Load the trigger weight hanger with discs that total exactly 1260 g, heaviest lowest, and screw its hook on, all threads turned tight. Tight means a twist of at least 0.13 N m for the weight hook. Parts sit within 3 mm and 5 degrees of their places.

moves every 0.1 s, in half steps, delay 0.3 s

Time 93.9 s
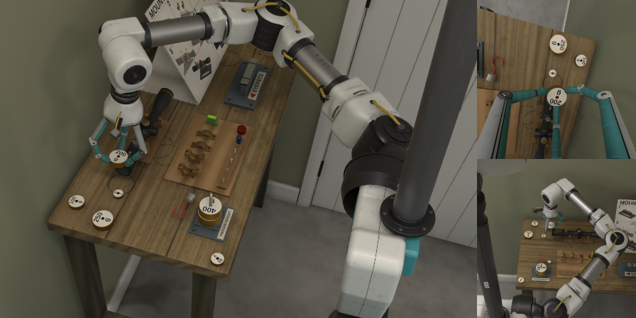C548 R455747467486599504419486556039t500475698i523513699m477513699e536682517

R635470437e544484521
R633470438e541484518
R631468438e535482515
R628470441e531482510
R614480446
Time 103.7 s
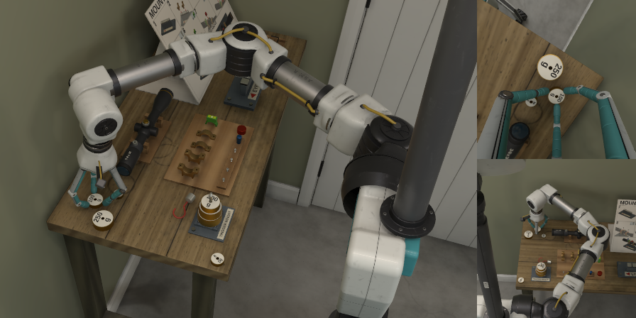C548 R436769454487599504405486527036t500475699i521512699m479513699e518691503

Rt500498500i502502500m497501500
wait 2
R500498498499500498500
R499500498498500493500t500499500
R498500500497500489500
R498500500497500487500
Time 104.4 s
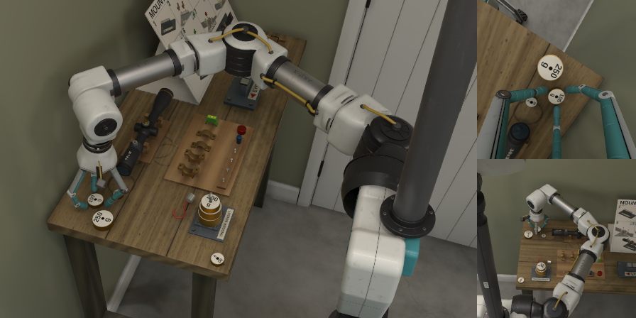C548 R436769454487599504405486527045t500472699i525514699m475515699e518691503

R499500498497500487500
R499500498497500487500
R499500498497500489500i501500500
R499500498497500489500m499500500
Rt500499500
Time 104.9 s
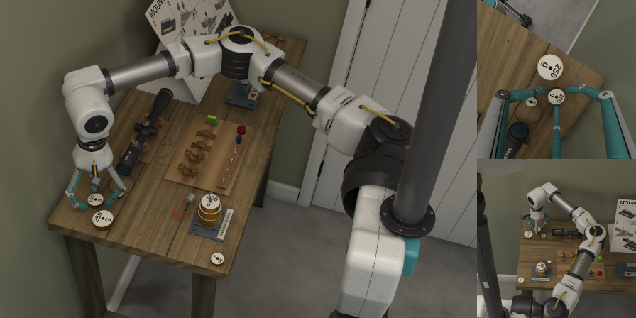C548 R436770454494600502404494527045t500471699i525514699m475515699e516692500

R500498500t500499501
hold
hold
hold
Rt500503500i498499501m502499501
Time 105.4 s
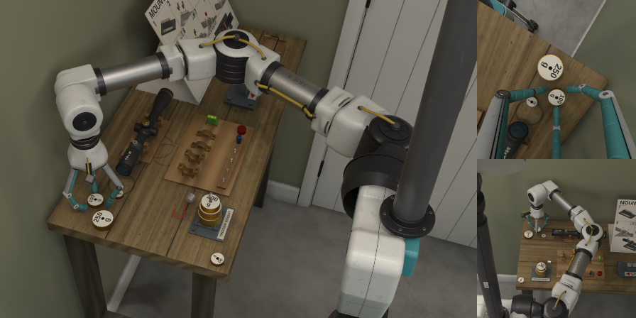C548 R436770454500600500404500527047t500470699i526514699m474515699e514693498

R502500499t500506500i496498501m506496501
Ri496498500m504498500
Rt500505500i495497500m505497500
Rt500501499i498499499m502499499
Rt500507498i491495498m509494498
Rt500513496i484491494m517490494
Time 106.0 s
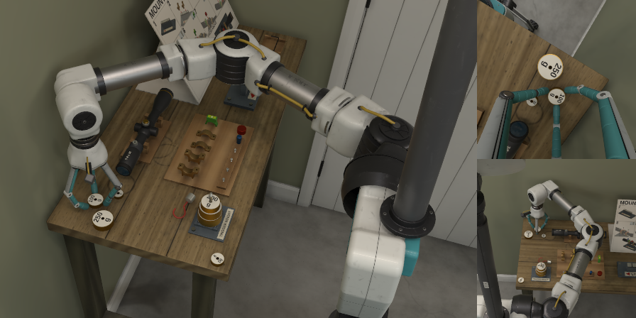C548 R436770454500600500404500527035t500476699i521512699m479512699e514693498

Rt500517495i479488493m521488493
hold
Rm520488493
R501494496
R501476496
R505450497
R520416495
R541396492
R573396487
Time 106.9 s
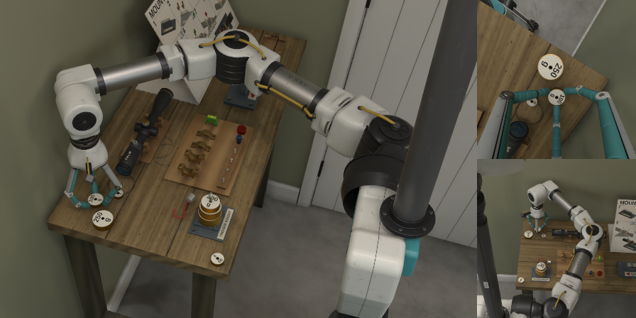C548 R436769454500600500404500527032t500478699i519511699m480512699e514692498

R603412484e552454548
R627432480
R637448478
R644458478
R646462476
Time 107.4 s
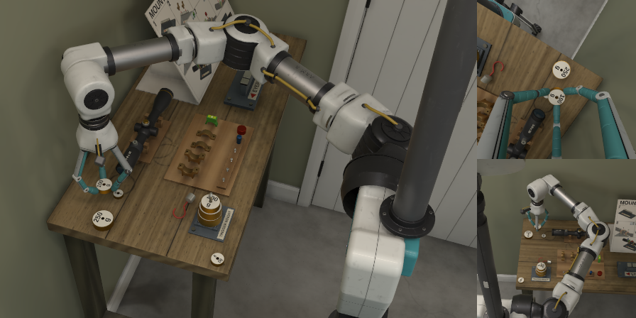C548 R448752452499600500404499527032t500478699i519511699m480512699e522683505

R648464477
R648464477e568484544
R646464476
R640468477
R625478479
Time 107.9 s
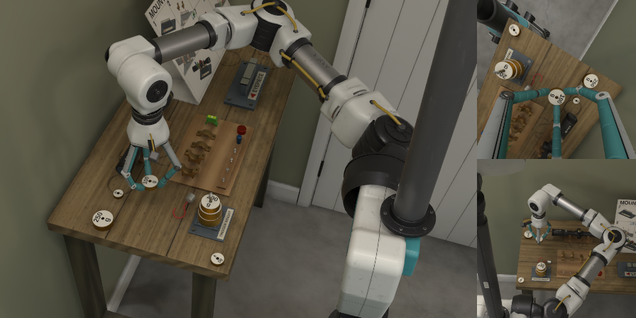C548 R476744448499600500404499527032t500478699i519511699m480512699e535680516

R603490482t500515496i481488493m520487493
R571508489
R541522492
R520522495
R507514496
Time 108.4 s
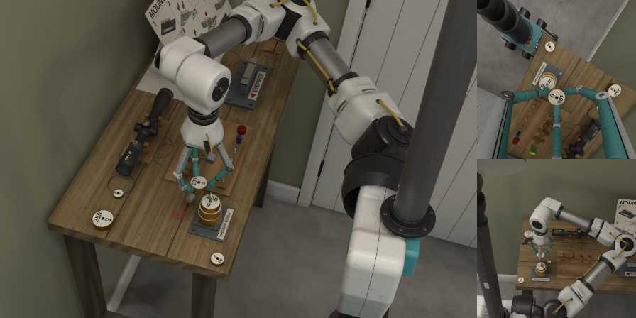C548 R501739445499600500404499527032t500478699i519511699m481512699e545678521

hold
hold
hold
R500504498
R501510496
